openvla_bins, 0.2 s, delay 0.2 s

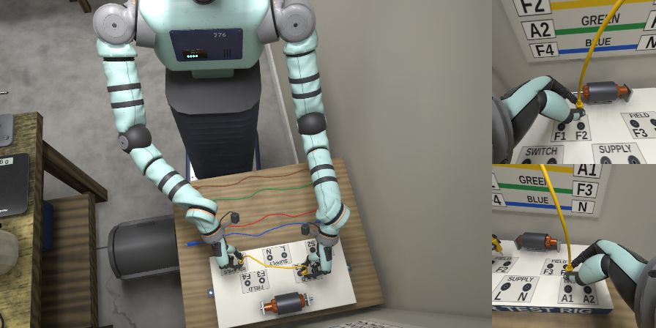R -17 284 1030, 62 37 69, -18 92 -34, 0, tips 12 31 105, 13 51 106, 5 38 53. L 174 313 1020, -57 56 59, -50 -82 29, 1, tips 13 -29 104, 14 -49 106, 5 -38 53. Base. Camera 2032, 2 -35 -94

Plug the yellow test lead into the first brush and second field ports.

128 128 128 128 128 128 0 128 128 128 128 128 128 128 128 129 128 128 128 128 128 128 0 128 128 128 128 127 128 128 128 129 128 128 128
